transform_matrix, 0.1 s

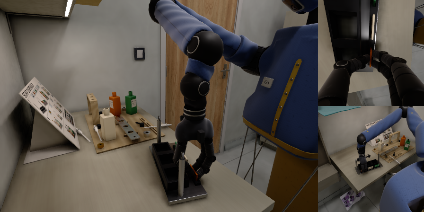R 568 177 47, -6 0 -100, -100 -6 6, 0, tips 0 -12 176, 15 9 178, -15 9 177. Base. Camera 752 592 401, -17 -93 -31, -98 18 0
matrix: 0.058 -0.997 -0.057 0.568 -0.998 -0.058 0.003 0.177 -0.006 0.056 -0.998 0.047; gripper: 0.000; thumb: 0.000 -0.012 0.176; index: 0.015 0.009 0.178; middle: -0.015 0.009 0.177
base: 0.000 0.000 0.000

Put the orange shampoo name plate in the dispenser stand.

matrix: 0.058 -0.997 -0.057 0.569 -0.998 -0.058 0.003 0.178 -0.007 0.057 -0.998 0.050; gripper: 0.001; thumb: 0.000 -0.014 0.176; index: 0.015 0.011 0.178; middle: -0.015 0.011 0.177
